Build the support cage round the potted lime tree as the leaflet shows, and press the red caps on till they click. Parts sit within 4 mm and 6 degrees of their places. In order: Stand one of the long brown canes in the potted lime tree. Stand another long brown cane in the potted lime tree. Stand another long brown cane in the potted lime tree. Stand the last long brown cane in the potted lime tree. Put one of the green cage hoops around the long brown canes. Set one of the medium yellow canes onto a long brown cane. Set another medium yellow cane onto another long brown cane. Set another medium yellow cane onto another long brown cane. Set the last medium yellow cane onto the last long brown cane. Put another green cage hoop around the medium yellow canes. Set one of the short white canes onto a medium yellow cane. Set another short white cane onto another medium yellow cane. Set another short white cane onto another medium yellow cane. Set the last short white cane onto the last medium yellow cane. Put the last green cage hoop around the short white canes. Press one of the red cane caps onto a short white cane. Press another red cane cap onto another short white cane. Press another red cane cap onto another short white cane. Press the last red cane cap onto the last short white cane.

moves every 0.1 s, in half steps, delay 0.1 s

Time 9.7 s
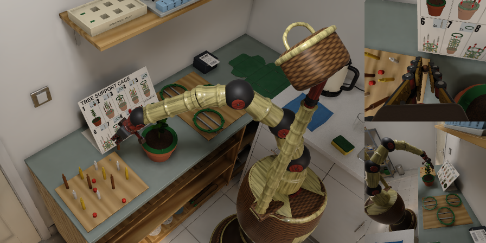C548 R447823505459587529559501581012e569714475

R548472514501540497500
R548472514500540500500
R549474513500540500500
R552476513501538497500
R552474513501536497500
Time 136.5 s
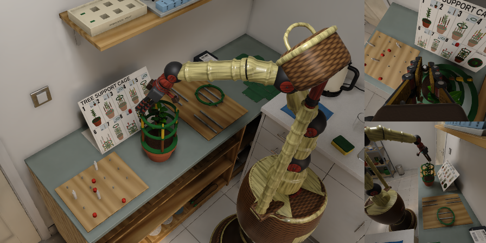C548 R475778513453587515530501595012e607692476

R503508501
R504508499
R504508499
R503506498
R503508498
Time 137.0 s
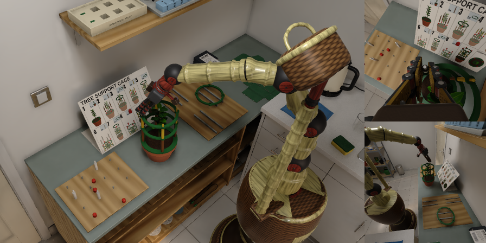C548 R475780513453587515530501595012e607693476

R504508499
R503504501
hold
hold
R503500498500500500513
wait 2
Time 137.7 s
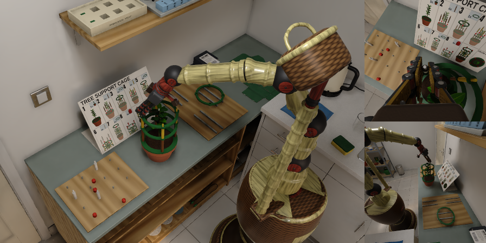C548 R475782513452587515530501595012e606693476

hold
hold
R503498501
hold
hold
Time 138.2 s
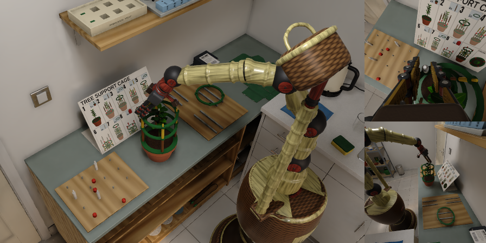C548 R475783513453587515530501595025e606693476

hold
hold
R523484492500500500507
R540472485
R545468474501498502500
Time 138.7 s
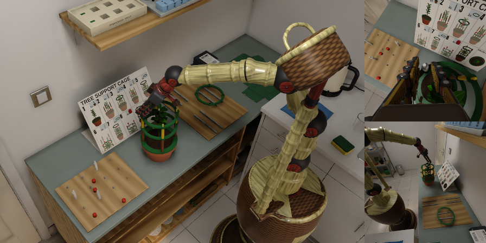C548 R477781513453587515530501595025e608693476

R533478463
R509494448500496500500
R488506438499494498500
R466524439499492498500
R448536444500492500500
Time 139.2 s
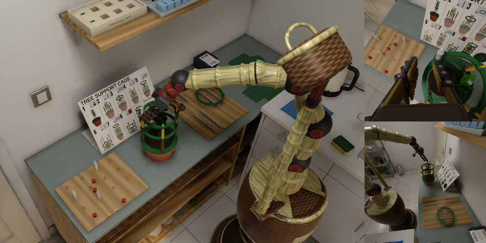C548 R480779501452587513527500596032e614691472

R436554454500492500500
R431564465500492500500
R430572475498494501500
R431574479499494503500
R431576484499494503500
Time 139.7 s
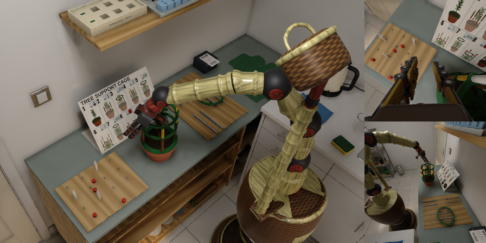C548 R463795492452587510522500598032e597697472

R432578485499492503500
R433580487499492503500
R435582489499494503500
R436580490499494503500
R438578491502494503500
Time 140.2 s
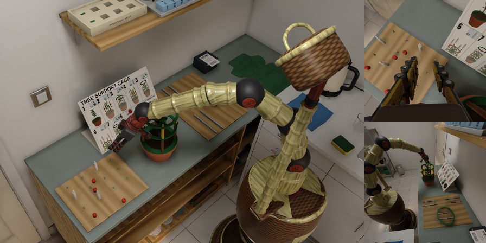C548 R445816488452587507516500599032e577710473

R444570492502494503500
R451562492
R459550493499498503500
R471540496499498503500
R483520500
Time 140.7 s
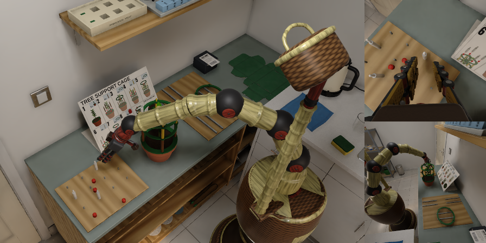C548 R432834486451587506513500599032e561724474

R496502501
hold
hold
hold
hold
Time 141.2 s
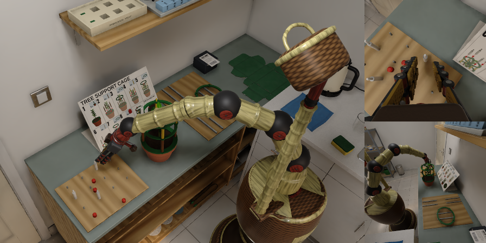C548 R430835486450586506512500599032e559727474

hold
R500496500
hold
hold
hold
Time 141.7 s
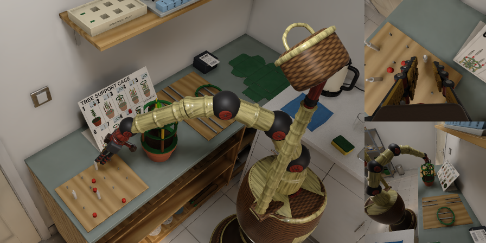C548 R430836486450587506512500599032e559727474

R488516501
R472540502
R465558505
R465558505
R476548504
R486542500
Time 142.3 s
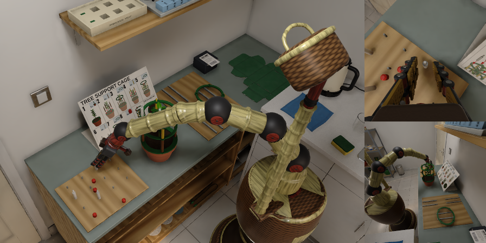C548 R423846487451587506512500599032e552737475

R493530500
R496526501
R497512499
R500502500
hold
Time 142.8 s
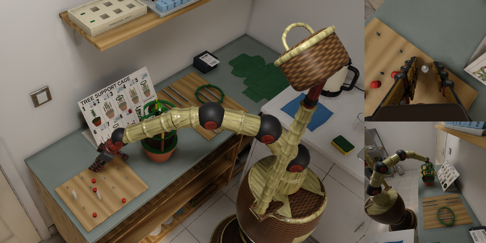C548 R420855487450587506512500599032e548744475

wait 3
R504496499500500500468
hold
hold
R502496499
hold
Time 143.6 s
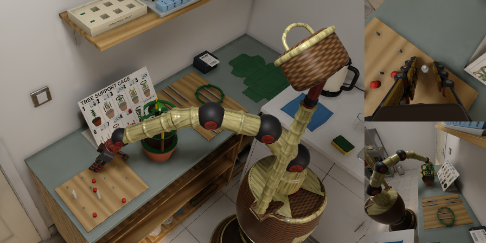C548 R420855487450587506512500599032e548744475

hold
hold
hold
hold
hold
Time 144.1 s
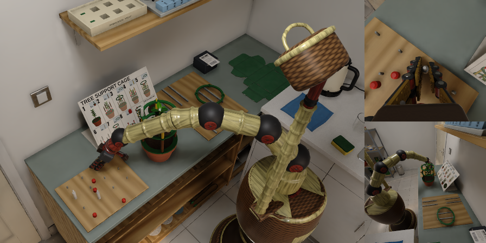C548 R420855487450587506512500599012e547744475

hold
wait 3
R504494499
hold
hold
hold
